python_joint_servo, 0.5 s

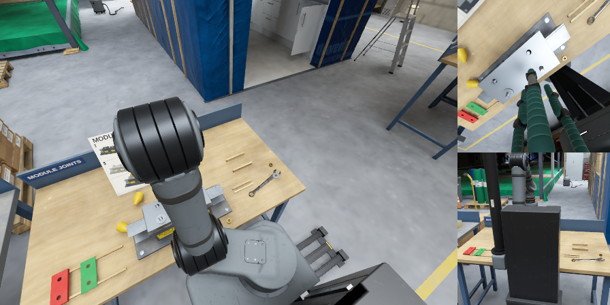R joints -55 59 2 139 -11 44 -19, 371 116 1012, 1 0 -100, 7 -100 0, 50. Torso joints 804. Base. Camera 10 131 1635, 58 -31 -76, -47 -88 0
arm.servo_j([-0.963, 1.022, 0.031, 2.432, -0.197, 0.776, -0.333])
arm.gripper.move(0.050)
torso.move(0.804)
base.move(0.000, 0.000, 0.000)

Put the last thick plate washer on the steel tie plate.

arm.servo_j([-0.835, 1.371, 0.143, 2.395, -0.190, 0.686, -0.664])
